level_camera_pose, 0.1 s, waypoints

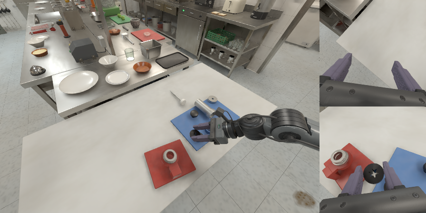R 160 485 259, -73 64 23, 30 0 95, 47. L -513 297 43, 10 84 53, 89 16 -43, 94. Base. Camera 615, 0 76 65, 100 0 0
R540621315427564523530500595047 L372574261510584553589516457094 B500500500

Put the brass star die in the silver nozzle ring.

R518617300424565502502500600037
